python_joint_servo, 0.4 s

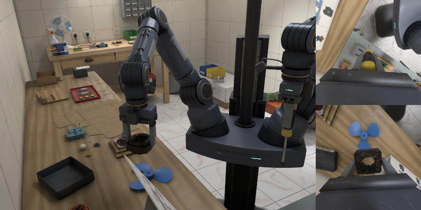R joints 25 15 24 100 -28 68 11, 425 -298 206, 0 0 -100, 3 100 0, 77. L joints -15 9 14 100 -20 82 -71, 368 130 302, 0 0 -100, -97 25 0, 29. Torso joints 500. Base. Camera 1107 50 640, -86 -35 -38, -36 93 -5
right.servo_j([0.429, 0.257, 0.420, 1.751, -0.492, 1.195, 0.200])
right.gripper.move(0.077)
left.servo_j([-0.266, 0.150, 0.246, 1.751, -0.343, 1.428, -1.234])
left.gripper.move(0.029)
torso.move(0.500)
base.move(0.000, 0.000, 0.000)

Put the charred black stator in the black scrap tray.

right.servo_j([0.560, 0.325, 0.316, 1.643, -0.485, 1.136, 0.115])
right.gripper.move(0.067)
left.servo_j([-0.266, 0.149, 0.246, 1.752, -0.343, 1.428, -1.234])
left.gripper.move(0.000)
